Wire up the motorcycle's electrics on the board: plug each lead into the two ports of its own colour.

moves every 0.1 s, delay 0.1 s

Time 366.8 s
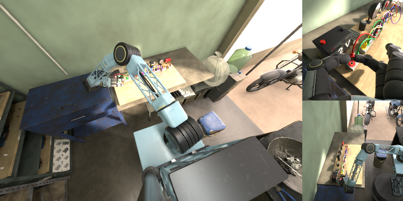C559 R409694430549550571584495445006t500483657i530598675m500512660r470592677e466588374

Ri500497501r500502499
hold
R501502499
R501504499
R500505499
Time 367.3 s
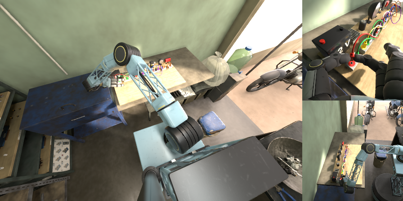C559 R409694430550550571584495445006t500482657i530594677m500512660r470593677e466589374

R500504499r500502500
R500504499
R501504499
R500504500
R500504500
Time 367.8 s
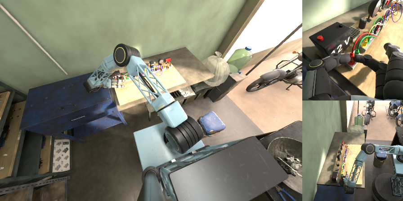C559 R409697429550550571584495445006t500482657i530594677m500512660r470595677e465590374

R501504500
R501503500
R501502500
R501502500
R500503500
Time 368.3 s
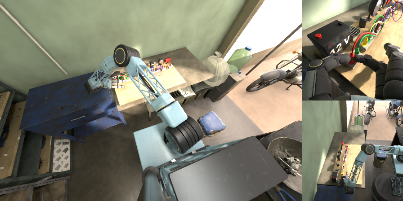C559 R409698430550550571584495445006t500482657i530594677m500512660r470595677e465591374

R500504500t500508497m500483489r500500499
R500500500t500510496m500481487
Rt500510495m500479485
hold
hold
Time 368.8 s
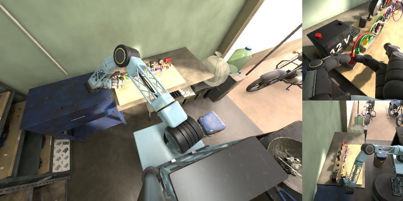C559 R409699430549550571584495445006t500483657i530594677m500512660r470594676e465591374

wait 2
Rt500508497i500498500m500482488r500498501
R500502500t500506498i500499500m500485490
R500504500t500507497m500483488r500499501
R501506500t500509496i500502500m500480486
R501507500t500511495m500478484r500501500
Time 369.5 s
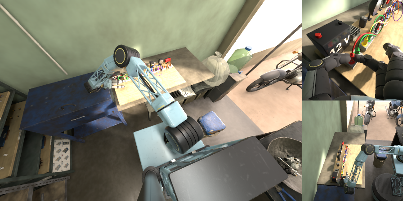C559 R409699430550550571584495445006t500482657i530593677m500512660r470593677e465592375

R500508500t500513494i500501500m500476482
R500509501t500515493m500473480
R501510501t500516492m500471478
R501511501t500517491m500472480
R501512501500500499500t500517490
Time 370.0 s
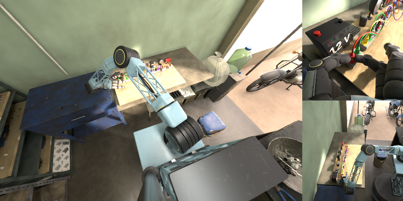C559 R409701430549550571584496445005t500483656i530594677m500512660r470595676e464594375

R501511500
R501514500
R501515500
R500501501
hold
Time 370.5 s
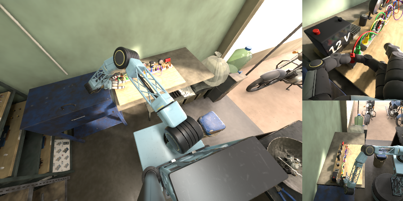C559 R409701430550549571583495445005t500483656i530594677m500512660r470595676e463594375

hold
hold
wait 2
R501501500
R501500500t500512493m500477485
Rt500504498m500491496
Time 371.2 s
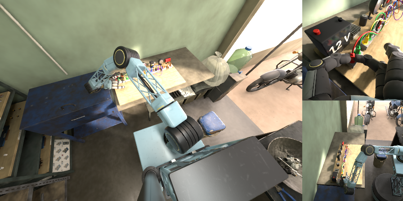C559 R409701430550549571583495445005t500483656i530594677m500512660r470595676e464593374

Rt500499500m500499500
R501500501m500501500
Rt500499500
Rt500499500m500500499
Rt500497500m500502500
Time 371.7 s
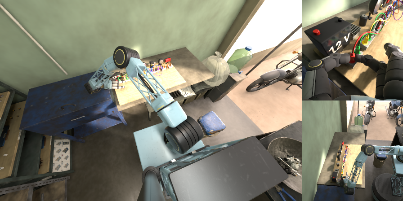C559 R409701430550549571583495445009t500482656i530594677m500514661r470594677e464593374

Rt500496500m500503500
Rt500496500m500503500
Rt500499500
Rt500501500
R500497499t500502500
R499493497t500501500i500504498m500501500r500504498
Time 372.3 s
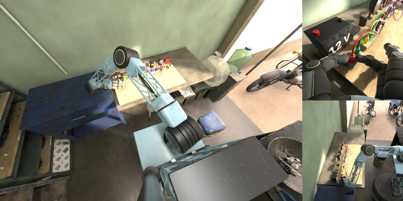C559 R409701430550549571583495445016t500478656i530594677m500517660r470594677e464593374

R498487496t500500501i500517491m500503500r500517491
R497481494499499500500t500499501i500523486r500520488
R499472494497498501500t500498502i500522486m500503500r500520487
R502461496495497501500t500498501i500514490r500515489
R509452498492494501500i500509493r500511492
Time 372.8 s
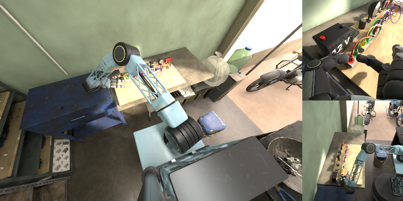C559 R409692427548551571584494447018t500478657i530615665m500520660r470613666e467586373

R515447499490491502500r500507495
R523449501489490503500i500503497e556447503
R529454502487489503500r500501499
R533464502488489502500
R535473501489489502500i500503497r500502498
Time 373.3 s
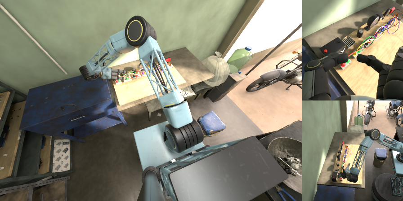C559 R417666427534565568592490463020t500477658i530623659m500521660r470623659e491559373

R536478502490489502500i500504496
R538484503490490503500e553465487
R540489502490490503500r500503497e544460475
R541492502491489503500i500503497e536458465
R544495502491488503500e533459460
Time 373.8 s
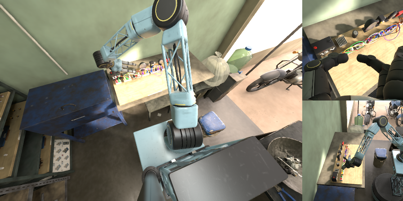C559 R437656427518578560598489485021t500477658i530622660m500521660r470622659e519538366

R548499502490487504500e531462459
R551503503490486504500e527468461
R552508503491487504500i500503497e522475466
R552511503492488504500e520483474
R548514503493491503500e523493488
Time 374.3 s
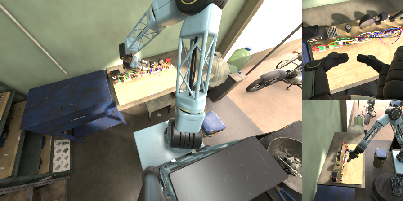C559 R463657428499588548599495511021t500477658i530621660m500521660r470622659e534519345

R543516503495494502500i500503497e526500499
R531515502497496501500
R519511501
R508506500i500503497
hold
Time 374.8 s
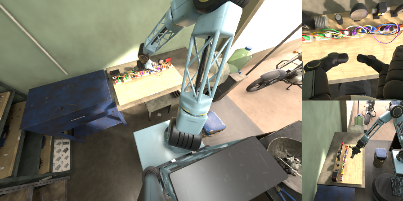C559 R483664429490591541597501522021t500477658i530619662m500521660r470622659e544518342

Ri500503497
Ri500507494
R500500499t500499500m500501499e502504494
R501499497t500498500m500502499e502503492
R503497494t500499500m500501500e502499491
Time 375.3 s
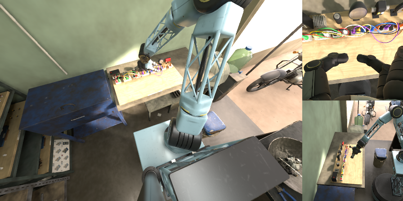C559 R483663428490591541598500522021t500477658i530623659m500521660r470622659e545517342

R505493489t500496500m500504500e501492488
R507492484t500499500m500501500e502490483
R508491481t500495500m500504500e502489479
R509491480t500499500m500501500e502489477
R509491480500500500500t500496500m500504500e502489477
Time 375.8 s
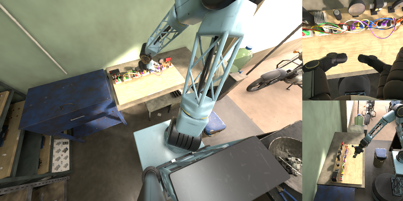C559 R487659421490591541598500522028t500473658i530625657m500525660r470622659e545513333

R508491481t500499500m500501500
R506494485t500496500m500504500
R504496490t500493500m500506500
R502498495t500490503m500509503
Rt500488509m500511508
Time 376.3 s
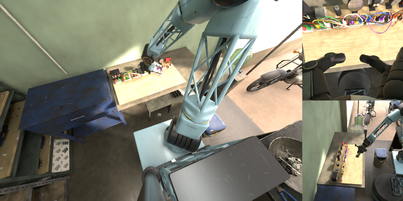C559 R490655412490591541598500522038t500468657i530625657m500530660r470622659e546508322

Rt500489513m500510512
Rt500488516m500508513
Rt500492511m500508510
Rm500505506
hold
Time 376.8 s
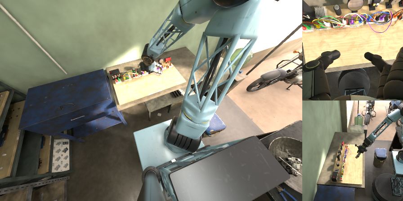C559 R490655412490591541598500522071t500452675i530625657m500545676r470622659e546508322

hold
hold
hold
hold
hold
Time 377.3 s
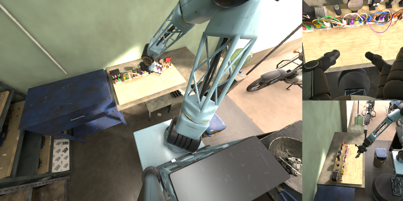C559 R490655412490591541598500522072t500451676i530625657m500547678r470622659e546508322

hold
hold
hold
hold
hold
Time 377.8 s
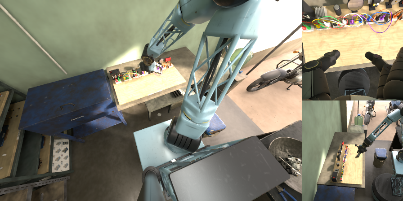C559 R490655412490591541598500522072t500452676i530625657m500547678r470622659e546508322

done
